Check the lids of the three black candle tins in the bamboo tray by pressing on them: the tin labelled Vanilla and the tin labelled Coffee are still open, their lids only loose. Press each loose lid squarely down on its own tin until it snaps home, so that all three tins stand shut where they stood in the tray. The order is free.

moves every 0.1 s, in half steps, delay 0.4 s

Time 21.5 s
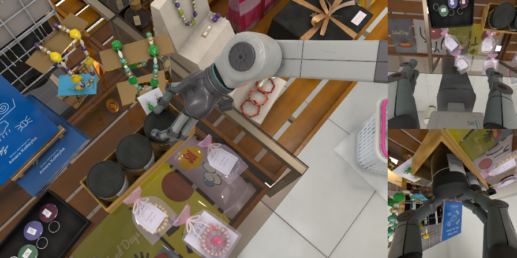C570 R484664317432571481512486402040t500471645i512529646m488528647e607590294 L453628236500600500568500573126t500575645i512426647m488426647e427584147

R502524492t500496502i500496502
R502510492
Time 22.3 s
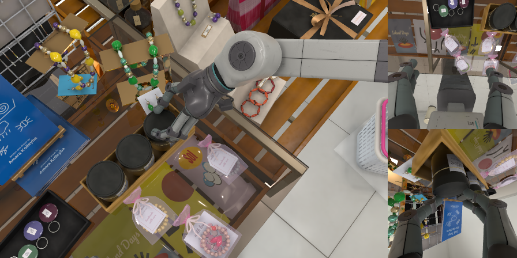C570 R484664317432571481512485402040t500471646i512528647m488528647e607590294 L452629236500600499568500574126t500575645i512426647m488426647e427584147

hold
Ri500501500
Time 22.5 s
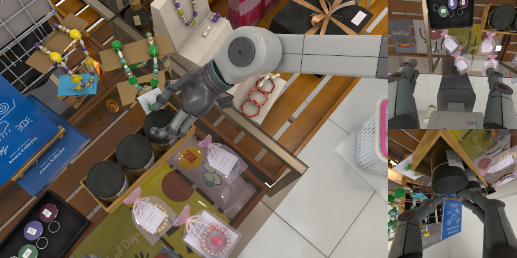C570 R484660317433571481512485402042t500468647i512526648m488528647e608588293 L452629237500600499568500574126t500575645i512426647m488426647e427584147

hold
hold
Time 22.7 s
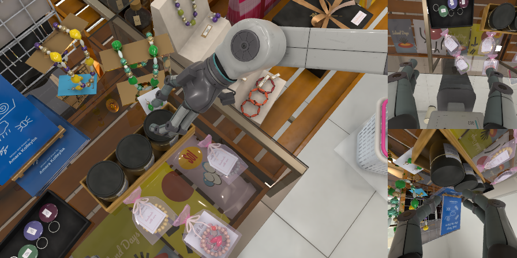C570 R484656316433571481512485402041t500469646i512527647m488528647e608586292 L453628236500600500568500573126t500575645i512426647m488426647e427584147

R506474490t500495500i500506500m500506500
R514454484t500489500i500511500m500511500
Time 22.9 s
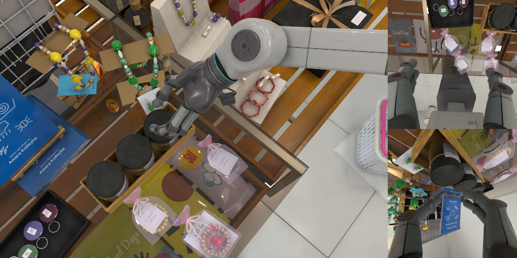C570 R484656316433571481512485402041t500470646i512528647m488528647e608586292 L453628236500600500568500573126t500575645i512426647m488426647e427584147

R527440471t500485500i500516500m500516500
R541440455t500482500i500518500m500518500e549490475
